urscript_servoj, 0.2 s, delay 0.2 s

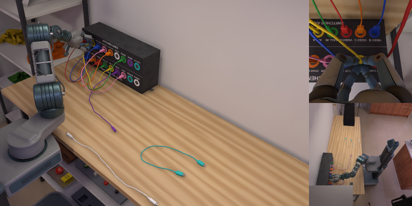R joints -14 -44 36 86 49 13 -18, 718 360 176, 85 -2 -52, 39 70 60, 5, tips 0 -15 155, 17 0 156, 0 9 152, -8 0 151. Torso joints 573. Base. Camera -324 -940 1026, 63 48 -62, 64 -77 5
servoj([-0.2396, -0.7641, 0.6211, 1.4958, 0.8482, 0.2188, -0.3137])
rq_move(246)
set_thumb([0.000, -0.015, 0.155])
set_index([0.017, 0.000, 0.156])
set_middle([0.000, 0.009, 0.152])
set_ring([-0.008, 0.000, 0.151])
set_torso([0.573])
set_base([0.000, 0.000, 0.0000])

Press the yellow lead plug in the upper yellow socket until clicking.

servoj([-0.2370, -0.7548, 0.6612, 1.4809, 0.8593, 0.1496, -0.3017])
rq_move(255)
set_thumb([0.000, 0.009, 0.139])
set_index([-0.022, 0.000, 0.125])
set_middle([0.000, -0.020, 0.128])
set_ring([0.021, 0.000, 0.128])
set_base([0.000, 0.000, 0.0006])
